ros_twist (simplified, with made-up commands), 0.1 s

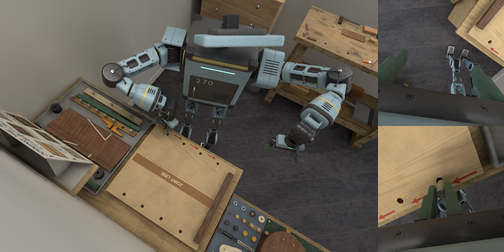R 304 -208 99, 9 -6 -99, -57 -82 0, 15. L 415 352 320, 0 0 -100, 0 -100 0, 110. Base. Camera 891 -71 1267, -48 -1 -88, -18 98 9

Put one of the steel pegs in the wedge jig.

right_twist: {linear: {x: -0.002, y: 0.008, z: -0.008}, angular: {x: 0.00, y: 0.00, z: 0.00}}
right_gripper: {position: 0.000}
left_twist: {linear: {x: 0.000, y: 0.000, z: 0.000}, angular: {x: 0.00, y: 0.00, z: 0.00}}
left_gripper: {position: 0.110}
cmd_vel: {linear: {x: 0.000, y: 0.000}, angular: {z: 0.00}}
